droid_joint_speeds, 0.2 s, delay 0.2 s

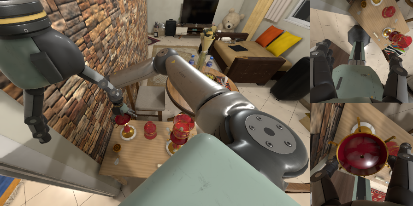R joints 91 23 -117 77 -63 7 -116, 595 -159 213, 1 3 -100, -15 -99 -3, 96, tips 0 -59 145, 23 89 140, 0 54 146, -23 89 140. L joints 153 10 -97 106 -73 60 -79, 336 -28 671, 0 0 -100, 0 -100 0, 126, tips 0 76 145, 23 -74 147, 0 -74 147, -23 -74 147. Torso joints 855. Base. Camera 117 -51 860, 52 -42 -74, -63 -78 0

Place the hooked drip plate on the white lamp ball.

[-0.04, -0.02, -0.02, -0.04, 0.03, -0.01, -0.02, 0.36, 0.000, 0.000, 0.000, 0.000, 0.000, 0.000, 0.000, 0.000, 0.000, 0.000, 0.000, 0.000, 0.00, 0.00, 0.00, 0.00, 0.00, 0.00, 0.00, 0.00, 0.000, 0.000, 0.000, 0.000, 0.000, 0.000, 0.000, 0.000, 0.000, 0.000, 0.000, 0.000, 0.000, 0.000, 0.000, 0.00]
